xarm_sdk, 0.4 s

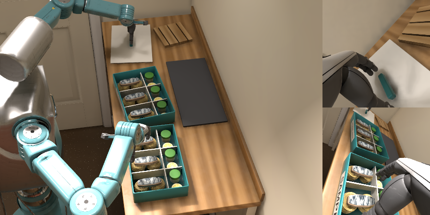R 414 -212 133, 0 0 -100, 63 77 0, 96, tips 15 -11 123, 21 105 125, 4 104 125. L 587 527 65, -1 0 -100, -25 -97 0, 82, tips 15 2 125, 21 -95 125, 4 -95 125. Base. Camera 166 -1216 1386, 22 67 -71, 95 -31 0
right.set_servo_cartesian([414.5, -211.7, 132.8, -179.9, 0.2, 140.7])
right.set_gripper_position(850)
right.move_thumb(14.6, -10.8, 123.2)
right.move_index(21.0, 104.5, 124.6)
right.move_middle(4.3, 104.1, 125.4)
left.set_servo_cartesian([587.1, 526.8, 65.0, 179.7, 0.4, -14.6])
left.set_gripper_position(724)
left.move_thumb(15.0, 1.5, 124.5)
left.move_index(21.3, -95.2, 125.3)
left.move_middle(4.4, -95.4, 125.3)
base.move(0.0, 0.0, 0.0)

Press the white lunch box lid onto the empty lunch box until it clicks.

right.set_gripper_position(848)
right.move_index(21.0, 105.1, 124.0)
right.move_middle(4.3, 103.9, 125.4)
left.set_servo_cartesian([591.0, 543.1, 59.4, 180.0, 0.1, -14.6])
left.set_gripper_position(725)
left.move_thumb(15.1, 1.3, 124.5)
left.move_index(21.3, -95.4, 125.1)
left.move_middle(4.4, -95.6, 125.3)
